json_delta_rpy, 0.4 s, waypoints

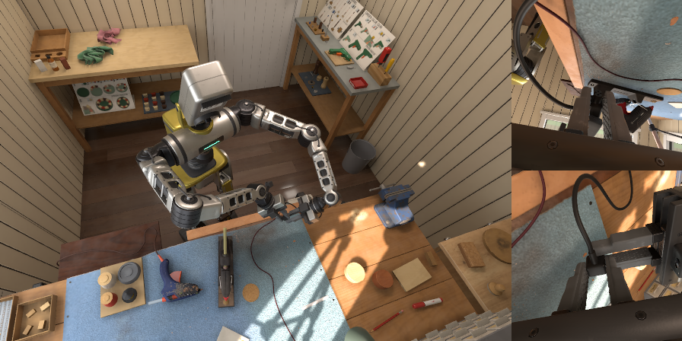R 474 101 1026, 52 40 -76, 38 68 62, 23. L 486 120 1008, -37 -67 -64, 88 -48 0, 16. Base. Camera 680 -348 2030, -38 42 -83, 65 76 9

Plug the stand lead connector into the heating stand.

{"right": {"position": {"x": -0.4, "y": 0.2, "z": 0.3}, "rotation": {"roll": -0.1, "pitch": -0.4, "yaw": 0.0}, "grip": 0.00}, "left": {"position": {"x": -0.3, "y": -0.1, "z": 0.1}, "rotation": {"roll": 0.1, "pitch": 0.3, "yaw": -0.1}, "grip": 0.00}, "base": {"forward": -0.3, "left": 0.0, "turn_left": 0.0}}
